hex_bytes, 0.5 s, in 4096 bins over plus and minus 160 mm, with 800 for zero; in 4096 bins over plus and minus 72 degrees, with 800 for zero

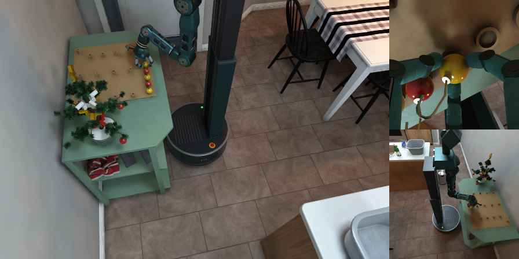R -292 1187 1240, 4 99 13, 77 -11 63, 33, tips 0 -24 153, 22 12 152, -22 13 152. Base. Camera 2048, 2 85 53, 100 -2 0

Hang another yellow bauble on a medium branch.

7F57EA81A70186A6F7DFE80080080081480980E7F180A809800800800
